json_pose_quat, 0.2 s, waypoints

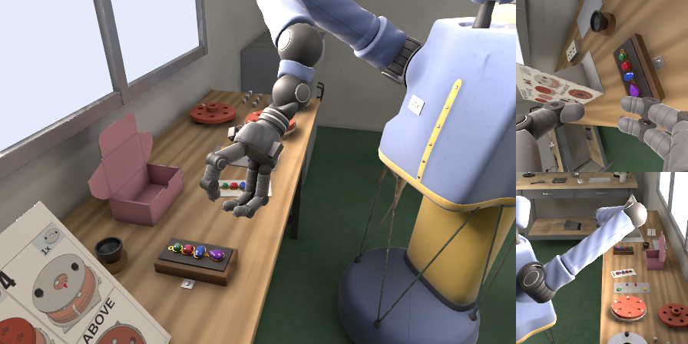R 812 219 970, 68 41 -61, -57 -24 -79, 45, tips 0 -35 159, 15 33 160, -15 33 160. Base. Camera 912 733 1361, -27 -81 -52, -95 32 0
{"arm": {"position": [0.812, 0.219, 0.970], "rotation": [0.394, -0.762, 0.474, -0.199], "gripper": 0.045, "thumb": [0.000, -0.035, 0.159], "index": [0.015, 0.033, 0.160], "middle": [-0.015, 0.033, 0.160]}, "base": [0.000, 0.000, 0.000]}

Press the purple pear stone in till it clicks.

{"arm": {"position": [0.813, 0.218, 0.988], "rotation": [0.399, -0.760, 0.472, -0.200]}}
